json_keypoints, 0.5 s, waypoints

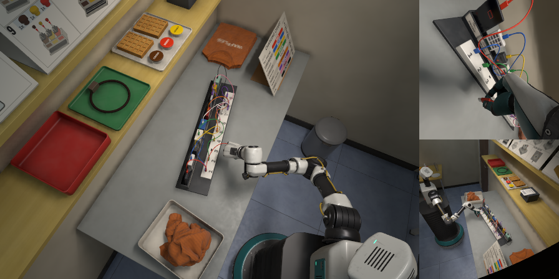R 439 -492 101, -10 -43 -90, 100 -2 -10, 0, tips 15 39 125, 16 57 126, 7 45 62, -10 43 56, -22 42 51. Base. Camera 471 79 1352, 7 -45 -89, -98 -19 2
{"arm": {"points": [450.4, -440.2, 208.4, 428.9, -491.6, 101.7, 448.8, -492.1, 99.8], "thumb": [15.0, 39.4, 124.8], "index": [15.9, 57.0, 126.1], "middle": [6.5, 45.4, 62.5], "ring": [-10.2, 43.2, 55.9], "little": [-21.7, 41.6, 50.6]}, "base": [0.0, 0.0, 0.000]}

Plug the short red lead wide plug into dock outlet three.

{"arm": {"points": [451.6, -454.7, 204.1, 438.1, -514.4, 100.4, 458.1, -514.8, 99.9], "thumb": [16.2, 47.3, 121.9], "index": [17.6, 48.8, 123.2], "middle": [6.5, 44.4, 63.5], "ring": [-10.3, 43.5, 55.7], "little": [-21.7, 41.6, 51.6]}, "base": [-0.2, 0.0, 0.000]}
